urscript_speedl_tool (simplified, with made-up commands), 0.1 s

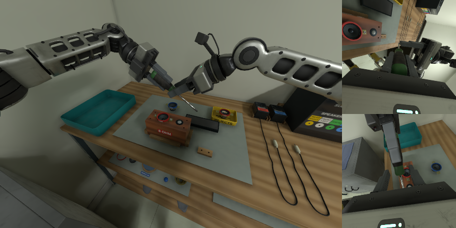R 15 183 346, -76 58 30, 37 0 93, 52. L -18 168 361, 76 58 -30, 54 -82 -21, 29. Base. Head 0 40. Camera 1294, 0 64 77, 100 0 0

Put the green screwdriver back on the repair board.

right: speedl(in_tool([0.002, -0.003, 0.014, 0.00, 0.00, 0.00]), a=5)
right: rq_move(135)
left: speedl(in_tool([0.000, 0.000, 0.000, 0.00, 0.00, 0.00]), a=5)
left: rq_move(255)
set_base([0.000, 0.000, 0.00])
set_head([0.00, 0.00])
